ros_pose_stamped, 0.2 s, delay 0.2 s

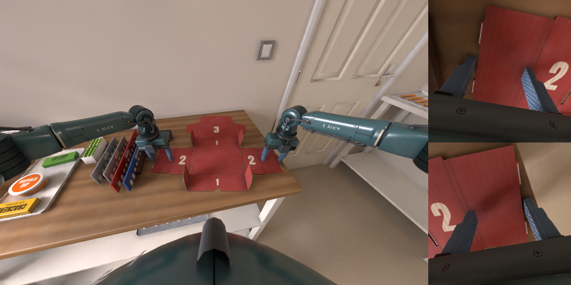R 521 -247 16, -1 8 -100, 0 -100 -8, 65. L 523 224 16, 0 -9 -100, 0 -100 9, 65. Base. Head 0 42. Camera 113 0 475, 74 0 -67, 0 -100 0
right_pose: {position: {x: 0.5205, y: -0.2472, z: 0.0158}, orientation: {x: -0.999, y: -0.001, z: 0.003, w: 0.042}}
right_gripper: {position: 0.0650}
left_pose: {position: {x: 0.5227, y: 0.2236, z: 0.0157}, orientation: {x: 0.999, y: -0.001, z: -0.001, w: 0.043}}
left_gripper: {position: 0.0650}
base: {forward: 0.0000, left: 0.0000, turn_left: 0.000}
head: {pan: 0.000, tilt: 0.734}

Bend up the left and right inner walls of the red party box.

right_pose: {position: {x: 0.5207, y: -0.2358, z: 0.0145}, orientation: {x: -0.999, y: -0.001, z: 0.003, w: 0.042}}
left_pose: {position: {x: 0.5225, y: 0.2129, z: 0.0156}, orientation: {x: 0.999, y: 0.000, z: 0.000, w: 0.043}}
left_gripper: {position: 0.0649}
base: {forward: -0.0001, left: 0.0001, turn_left: 0.000}
